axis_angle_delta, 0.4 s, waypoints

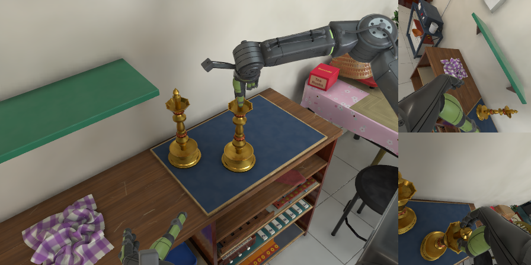R 566 -178 284, -1 -1 -100, 61 -79 0, 25, tips 14 27 124, 24 67 125, 5 67 124, -10 43 56, -22 42 51. L 407 302 332, 61 -76 -24, -64 -65 41, 96, tips 15 12 123, 21 -106 124, 4 -106 125, -13 -107 122, -28 -104 102. Base. Camera 110 454 841, 54 -52 -66, -73 -68 -6

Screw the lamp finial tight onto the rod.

right position: -0.1 0.0 0.1; rotation: 0.01 0.00 1.00 48.0; gripper: 2.7; thumb: 0.1 -0.2 0.1; index: 0.0 0.1 0.1; middle: 0.1 0.0 0.1; ring: 0.0 -0.2 0.7; little: 0.0 -0.2 0.4
left position: 0.1 0.0 0.0; rotation: 0.85 0.18 0.49 0.1
base: 0.0 0.0 0.0
